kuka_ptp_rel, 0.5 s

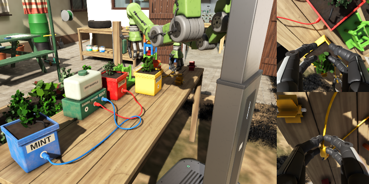R joints 26 -11 45 62 41 -119 13, 441 -373 74, 0 1 -100, 100 2 0, 0, tips 18 -5 148, 18 9 148, -18 13 146, -18 -14 145. L joints -21 -9 71 53 117 153 -67, 481 35 244, -1 -2 -100, 91 -41 0, 27, tips 18 22 146, 18 -22 147, -18 -22 147, -18 22 147. Torso joints 787. Base. Camera -372 984 542, 61 -70 -38, -75 -66 -1

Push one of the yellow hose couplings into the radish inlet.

R: PTP_REL {A1 -7.71, A2 -2.12, A3 0.31, A4 4.08, A5 1.89, A6 -4.10, A7 -24.65}
L: GRIP(27.3)
